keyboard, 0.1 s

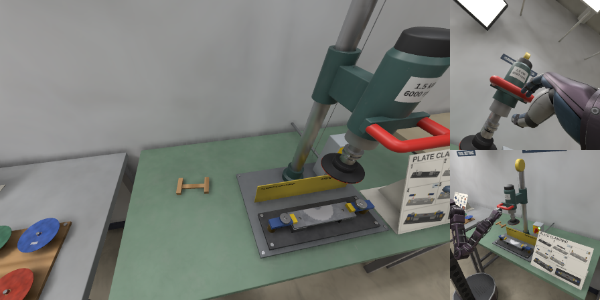R 393 239 189, -35 42 84, 3 -89 45, 44, tips 12 11 104, 20 67 105, 6 67 105, -8 34 56, -18 32 50. Base. Camera 668, 0 69 73, 100 0 0

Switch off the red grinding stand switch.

> d9 f22 w5 k1 e3 j5 x6 thumb 0 5 0 index 0 -5 0 middle 0 -5 0
